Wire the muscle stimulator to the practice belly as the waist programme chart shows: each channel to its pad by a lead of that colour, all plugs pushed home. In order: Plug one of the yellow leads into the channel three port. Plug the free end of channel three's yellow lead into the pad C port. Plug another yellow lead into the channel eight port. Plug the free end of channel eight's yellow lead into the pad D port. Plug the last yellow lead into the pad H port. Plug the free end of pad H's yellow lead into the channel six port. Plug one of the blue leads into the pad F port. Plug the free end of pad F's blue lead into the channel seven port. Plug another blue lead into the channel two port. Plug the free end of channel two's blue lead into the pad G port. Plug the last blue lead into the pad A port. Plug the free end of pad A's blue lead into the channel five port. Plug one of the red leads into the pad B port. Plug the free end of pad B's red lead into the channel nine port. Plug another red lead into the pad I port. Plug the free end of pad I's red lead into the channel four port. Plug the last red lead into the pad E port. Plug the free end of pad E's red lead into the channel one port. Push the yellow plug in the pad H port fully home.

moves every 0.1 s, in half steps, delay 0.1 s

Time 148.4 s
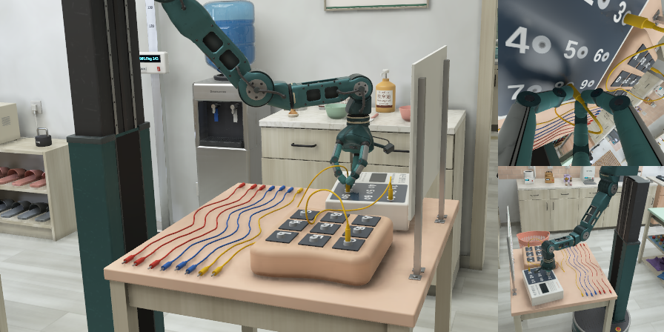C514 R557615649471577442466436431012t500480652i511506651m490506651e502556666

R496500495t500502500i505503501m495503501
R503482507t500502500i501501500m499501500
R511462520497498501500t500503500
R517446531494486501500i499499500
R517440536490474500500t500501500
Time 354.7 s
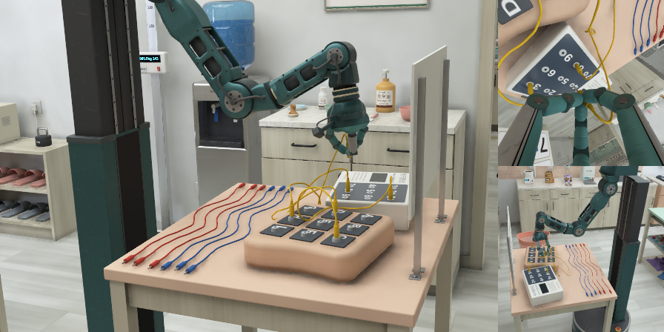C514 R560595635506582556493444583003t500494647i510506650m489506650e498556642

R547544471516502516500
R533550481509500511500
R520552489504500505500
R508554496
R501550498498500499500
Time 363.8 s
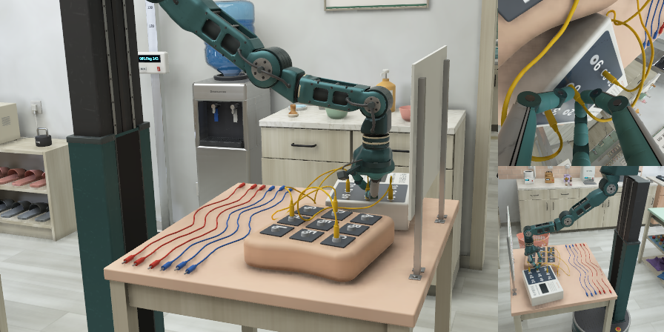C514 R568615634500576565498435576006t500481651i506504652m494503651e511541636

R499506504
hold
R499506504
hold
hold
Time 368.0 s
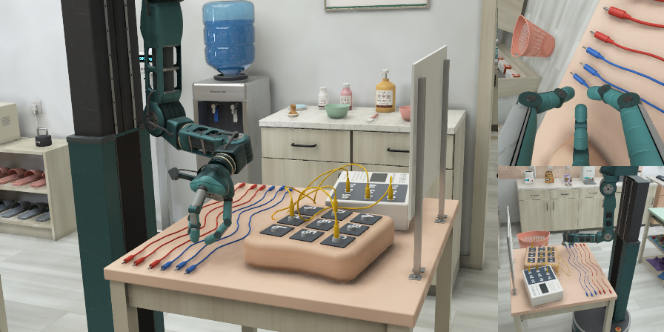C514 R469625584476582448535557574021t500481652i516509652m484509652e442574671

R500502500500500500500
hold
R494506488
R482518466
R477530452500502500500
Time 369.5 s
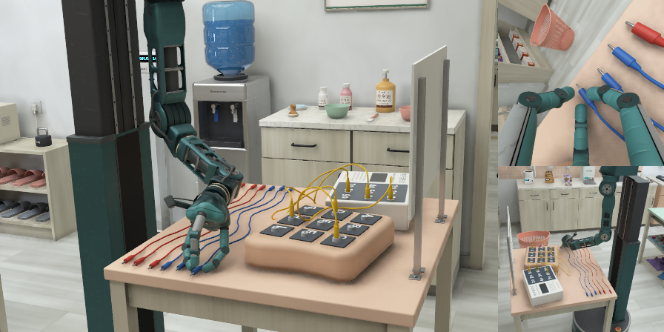C514 R468636573479569430519573566019t500481652i515509652m485508652e447574666

R498512503m498501501
Ri501501500m499500500
R497512501t500503499i497498499m504498499
R497514501t500507498i493496497m508496497
Rt500508497i491495496m509495496
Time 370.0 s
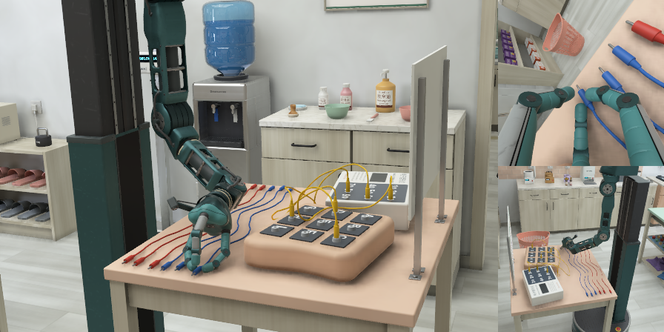C514 R468637573478564426519577561014t500482652i512507650m488507650e448574665

Rt500504498i495497498m505497498
R500512500t500503498i494496497m507496496
Rt500499500i496497498m505497498
R497514501t500501500i494496497m506496497
Rt500501500
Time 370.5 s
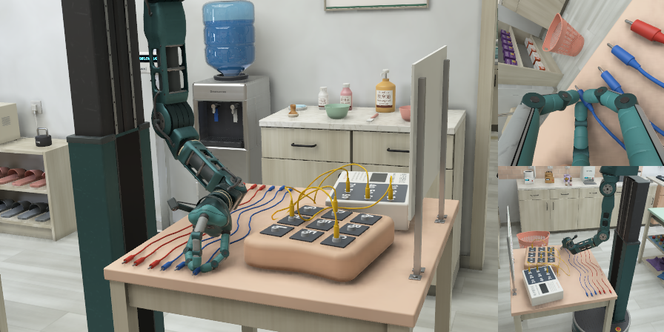C514 R468637573478564426519577561007t500488649i511506649m489506650e448574665

Ri493496497m507496496
R498510499
R497502501
R499492502
R500482500
R500472500i493496496
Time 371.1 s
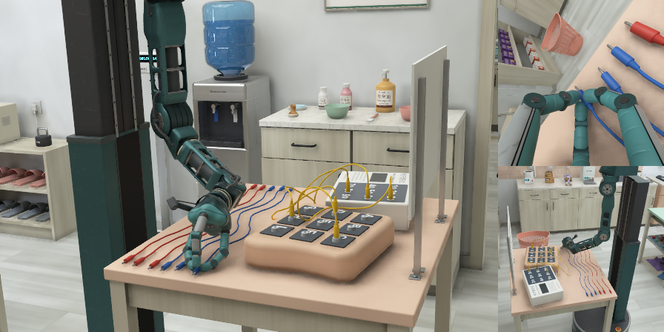C514 R468636573478565427519576562007t500489649i511506650m489506650e447574666

R499466502
R499470502
R500484500
hold
hold
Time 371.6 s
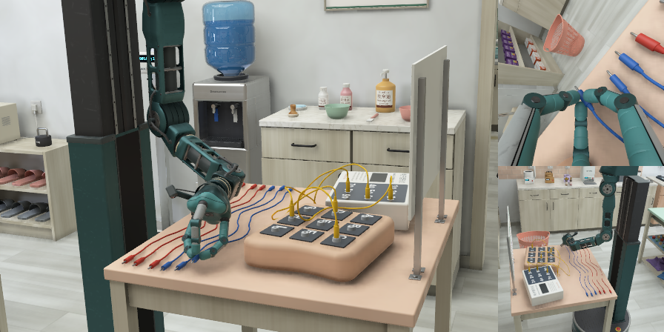C514 R468630573478565427519576562007t500489649i511506650m489506650e445574668

hold
hold
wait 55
R498498499
R493490493508508496500
R491480482516516491500t500503498i490494494m510494494
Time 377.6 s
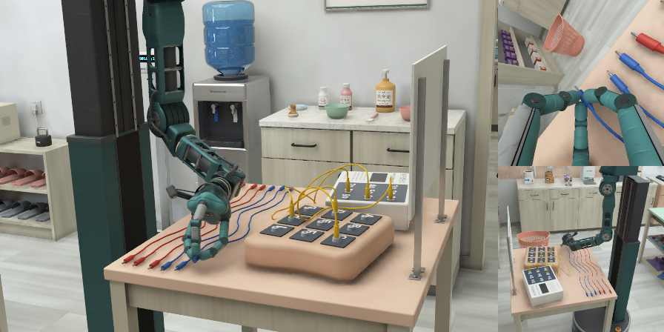C514 R468630573477565428519576562007t500489649i511506650m489506650e445574668

R505472457526526487500m511494494
R526468438533532484500i489494494
R561456430538528480500
R588444437539518476500
R600428457541510472500
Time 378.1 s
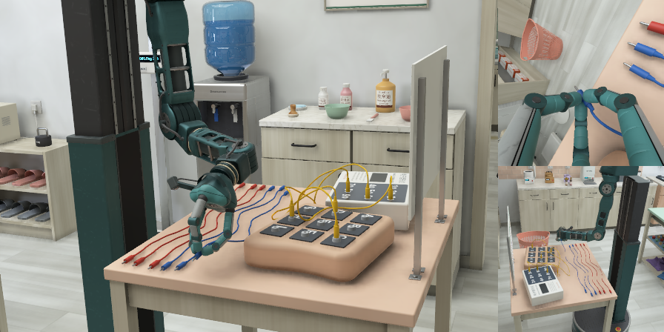C514 R475621560475585454545553572005t500492647i511506650m490506650e460573649

R600418479543504469500
R596414496552494468500
R593418503557482467500
R589434506561474469500
R582454508561470472500
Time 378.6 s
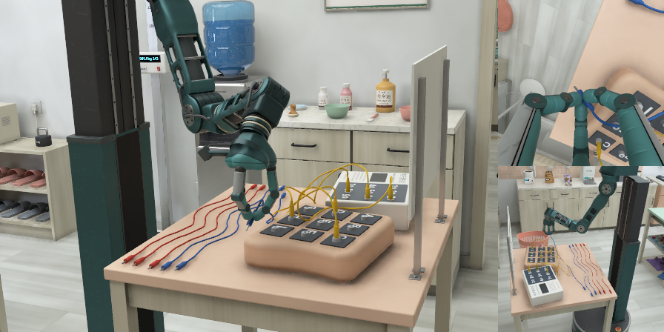C514 R502601558501600496548503588004t500492647i511506650m490506650e475561625

R580476521564470474500
R576496538565476477500
R564516552560484481500
R547534555550492484500
R526548540533498484500
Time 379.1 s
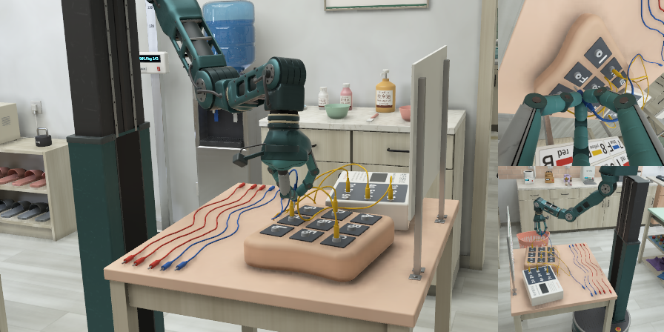C514 R521598568516585551524447581004t500492647i511506650m490506650e483546609

R510554521517502485500
R500554507
R499548502
R500528500
R500510500500500500500
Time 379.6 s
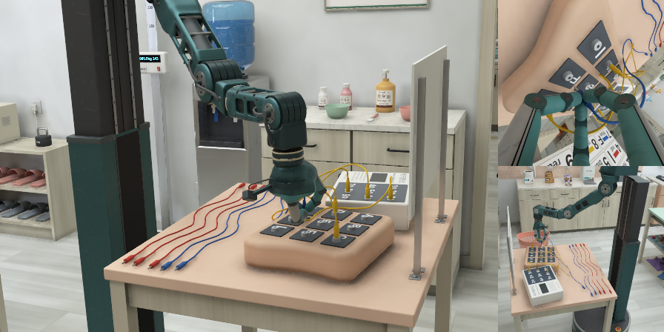C514 R524610572522576561519435574004t500492647i511506650m490506650e482544607

R500502500
hold
hold
hold
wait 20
R500504500503502499500
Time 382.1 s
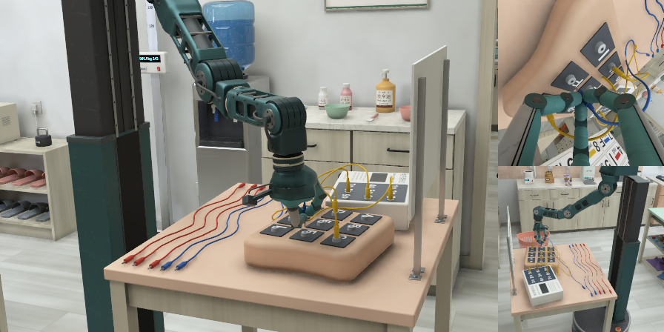C514 R524611572522576561519435574004t500492647i511506650m490506650e482544607

R501508503506504499500
R500510500
R500510500
R500508500
R500508500
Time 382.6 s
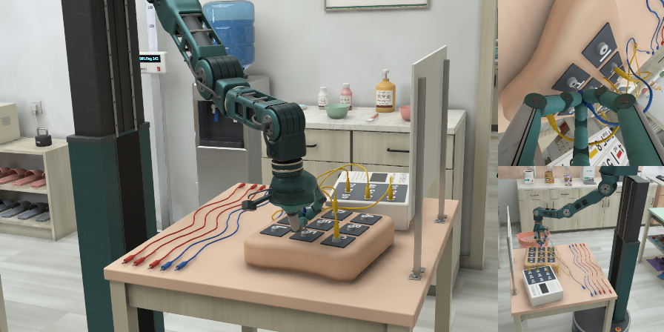C514 R524613573524574562520433572004t500492647i511506650m490506650e482542605

R500508500
hold
R500502500
hold
hold
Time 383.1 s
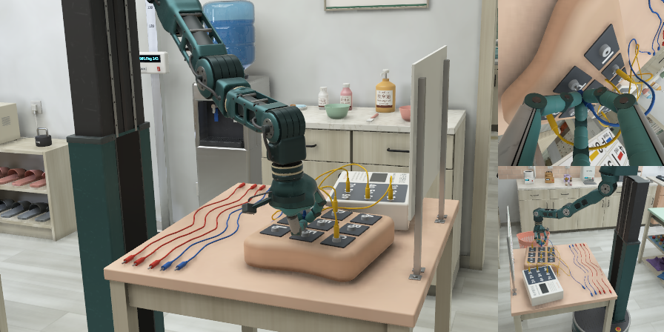C514 R524614573524575562520433572004t500492647i511506650m490506650e483542605

hold
R500504500
R502506501t500502499i488493492m512493492
R502510501i487493492m513493492
R501512503
hold
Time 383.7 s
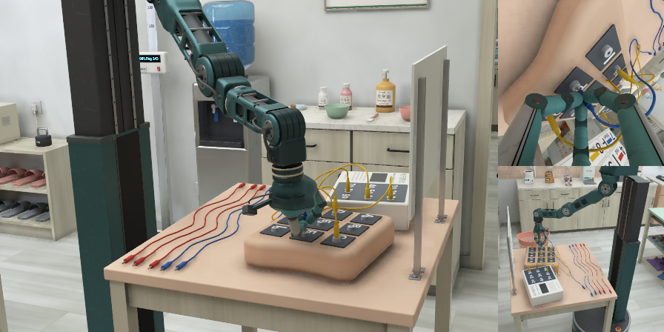C514 R524615573524575562520434572003t500494646i510506650m490506649e483541604

hold
hold
hold
hold
Ri488493493m512493493
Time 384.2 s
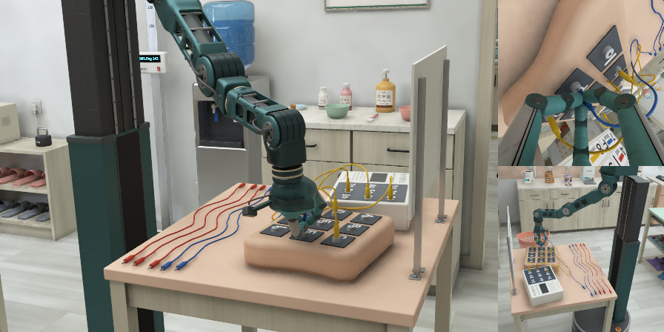C514 R524616573524575562520434572003t500494646i510506650m490506649e483541604

Rt500496503i494496497m506496497
R502500504t500488505i504502501m496502501
R503492509499502504500t500486506i508505503m492505503
R504486515501504506500t500489504i508505503m491505503
R506480516501506506500i508504503m492504503
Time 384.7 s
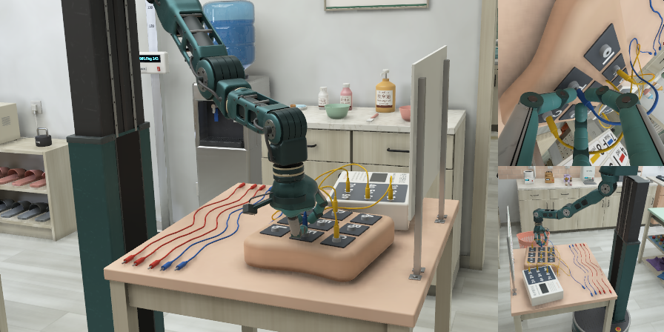C514 R525614574523575562523434572021t500481652i516509652m484509652e483544607

R504482515499506504500t500504501i497498501m502499501
R503488509t500505500i495497500
R501498506502500501500t500501499m506497499
R501500503i494496499m506497499
Ri495497500m505497500
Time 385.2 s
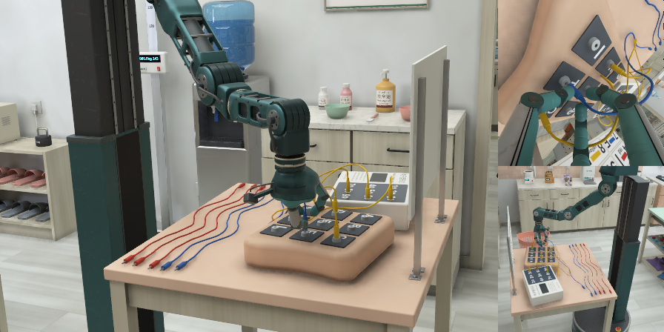C514 R525612576523576561526435571018t500479653i513508653m486508653e483546609

Ri495497500m504497500
Ri495497500m504497500
Ri495497500m505497500
Rt500501500i499499499m505497500
Rm505497500
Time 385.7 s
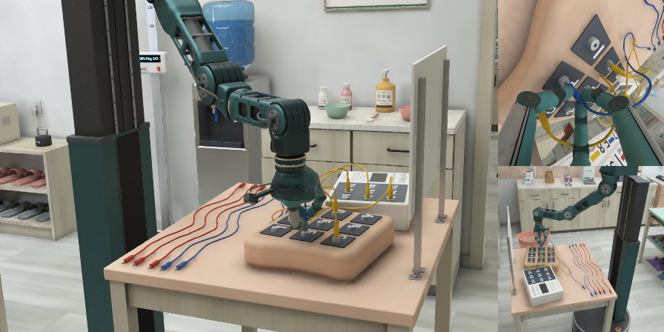C514 R525612576523576561526435571010t500478653i509505654m492505653e483546609

Rt500505498i492495495m506497496
Rt500511495i484491491m512493491
Rt500512495i483490491
Rt500512495i484491490m514492490
Rt500513494i483490488m515491489
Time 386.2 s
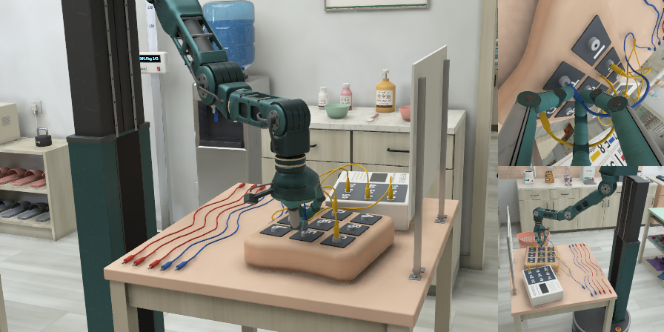C514 R525612576523576561526435571006t500479652i506504653m494503652e483546609

Rt500515493i481489487m517490488
Rt500516493i481489486
Rm517490488
hold
hold
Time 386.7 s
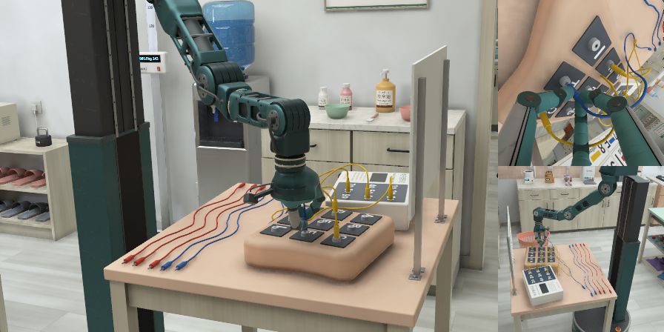C514 R525612576523576561526435571005t500480652i505503652m495503651e483546609

R501502506
R503506507
R503512507
R503516507
R502520508
R503524509
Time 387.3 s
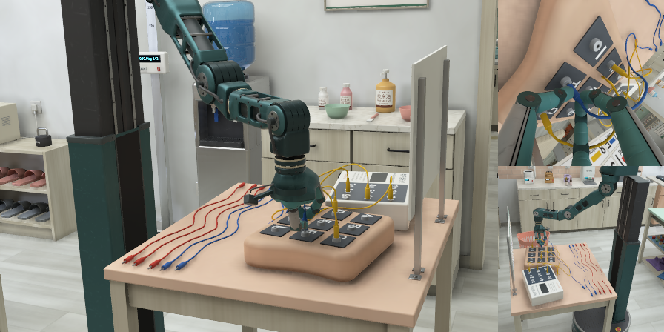C514 R525613576523576561526435572005t500480652i505503652m495503651e483545608

R502528511
R503524509
R502522508
R503520507
R503512507
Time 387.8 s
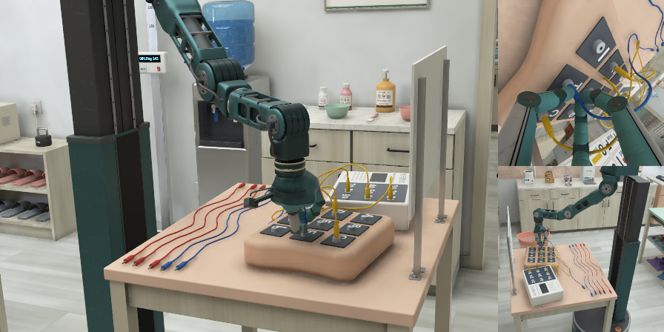C514 R525614576523576560526435572005t500480651i506503652m495503651e483544608

R502506508
hold
hold
Ri481489487
Rt500513495i486492490m512493491
